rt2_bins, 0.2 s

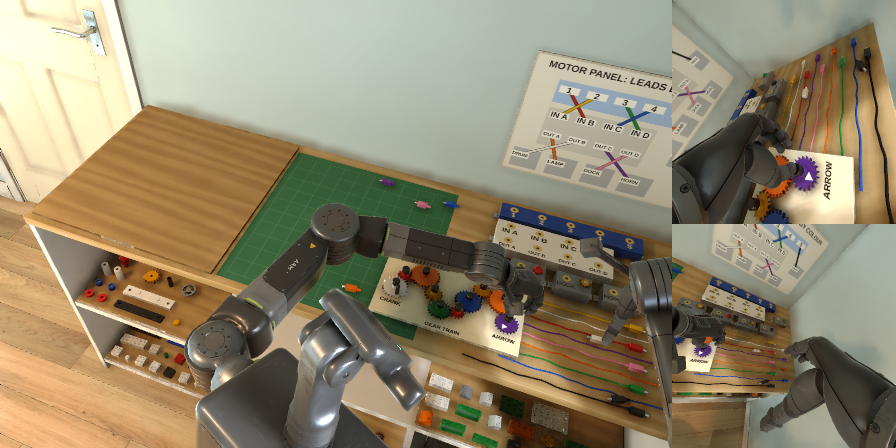R 564 -217 324, 0 0 -100, 100 0 0, 96, tips 15 -12 123, 21 106 124, 4 106 125, -13 107 122, -28 104 102. L 662 -41 64, 9 -5 -99, -87 48 -10, 20, tips 15 -29 124, 24 -65 125, 6 -65 125, -10 -41 64, -22 -40 57. Base. Camera -156 -222 1058, 51 47 -72, 71 -71 4

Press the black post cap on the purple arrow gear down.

0 127 128 128 128 128 128 0 128 128 128 128 128 128 128 128 128 128 128 128 128 128 128 127 128 120 128 128 128 201 128 128 128 128 128 128 128 128 128 128 128 128 128 128 129 128 128 128
